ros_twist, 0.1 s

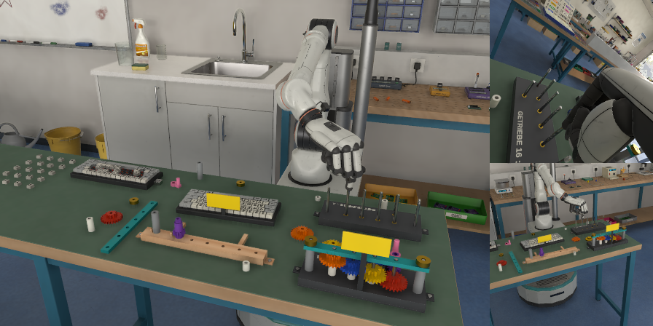R 481 175 971, 15 21 -96, 46 85 26, 0, tips 30 63 114, 24 68 177, 9 62 106, -14 57 94, -31 55 85. Base. Camera 1560 249 1513, -86 -30 -41, -32 95 0

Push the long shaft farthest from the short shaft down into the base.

twist: {linear: {x: 0.002, y: 0.006, z: -0.046}, angular: {x: 0.00, y: 0.00, z: 0.00}}
gripper: {position: 0.000}
thumb: {thumb_x: 0.000, thumb_y: 0.000, thumb_z: 0.000}
index: {index_x: 0.000, index_y: 0.000, index_z: 0.000}
middle: {middle_x: 0.000, middle_y: 0.000, middle_z: 0.000}
ring: {ring_x: 0.000, ring_y: 0.000, ring_z: 0.000}
little: {little_x: 0.000, little_y: 0.000, little_z: 0.000}
cmd_vel: {linear: {x: 0.000, y: 0.000}, angular: {z: 0.00}}
